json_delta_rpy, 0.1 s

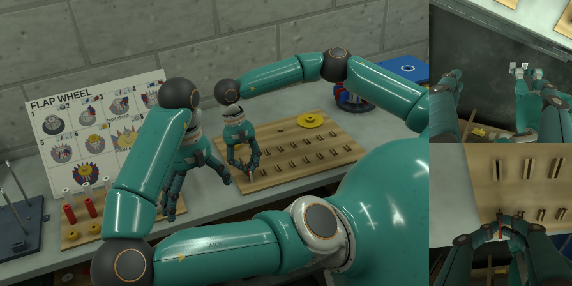R 480 69 45, -19 -3 -98, -30 -95 9, 0, tips 0 -9 145, 12 7 146, -12 6 146. L 311 319 208, 0 0 -100, 0 -100 0, 126, tips 0 75 145, 12 -74 147, -12 -74 147. Base. Camera -270 594 777, 71 -41 -57, -57 -81 -13

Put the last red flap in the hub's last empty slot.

{"right": {"position": {"x": 0.0, "y": 0.0, "z": 4.5}}}
